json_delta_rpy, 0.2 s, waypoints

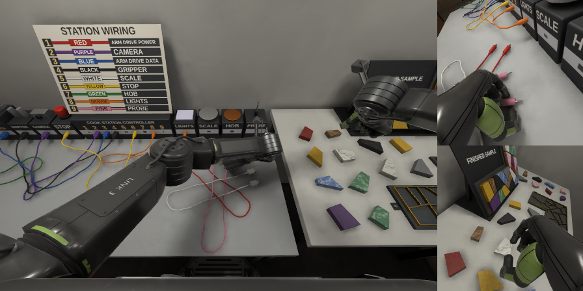R 483 -421 1024, 34 4 -94, 9 -100 -1, 11, tips 17 28 106, 18 65 108, 7 43 74, -10 40 66, -22 39 59. L 490 -51 822, 29 0 -96, 5 -100 1, 11, tips 17 -29 106, 17 -66 108, 7 -44 74, -10 -40 66, -21 -39 60. Base. Head 0 51. Camera 99 -4 1415, 62 0 -78, 0 -100 0

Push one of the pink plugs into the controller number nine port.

{"right": {"position": {"x": 0.0, "y": 0.2, "z": 0.1}, "thumb": {"thumb_x": 0.1, "thumb_y": 0.7, "thumb_z": -0.3}, "index": {"index_x": 0.8, "index_y": -0.2, "index_z": 0.0}, "middle": {"middle_x": 0.0, "middle_y": 0.2, "middle_z": -0.2}, "ring": {"ring_x": -0.1, "ring_y": -0.1, "ring_z": -0.5}, "little": {"little_x": 0.7, "little_y": 0.0, "little_z": -0.7}}, "left": {"position": {"x": 0.2, "y": -0.1, "z": 6.2}, "thumb": {"thumb_x": 0.1, "thumb_y": 0.2, "thumb_z": 0.0}, "index": {"index_x": 0.0, "index_y": -0.5, "index_z": -0.1}, "middle": {"middle_x": 0.0, "middle_y": -0.1, "middle_z": 0.2}, "ring": {"ring_x": -0.3, "ring_y": -0.6, "ring_z": 0.1}, "little": {"little_x": 0.3, "little_y": 0.0, "little_z": 0.0}}, "base": {"forward": 0.0, "left": -0.1, "turn_left": 0.0}}
